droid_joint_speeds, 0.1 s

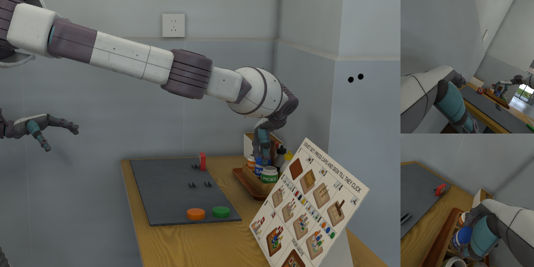R joints 84 49 -84 57 117 -52 -61, 826 -429 100, -1 0 -100, 60 80 -1, 48, tips 22 22 153, 34 89 154, 8 91 154. L joints -27 31 -6 133 83 -8 -3, 372 115 135, 35 -85 -38, -92 -25 -29, 119, tips 21 14 152, 30 -130 154, 6 -130 154. Torso joints 532. Base. Camera -662 -1641 672, 68 69 -25, 72 -70 2

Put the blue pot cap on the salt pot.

[0.10, 0.18, 0.02, 0.31, -0.12, -0.06, 0.22, 0.49, 0.000, -0.031, -0.001, -0.010, 0.064, 0.000, 0.000, 0.054, 0.001, -0.01, 0.03, -0.01, 0.00, 0.05, 0.03, -0.05, 0.00, 0.000, 0.000, 0.000, 0.000, 0.000, 0.000, 0.000, 0.000, 0.000, 0.001, 0.000, 0.000, 0.00]
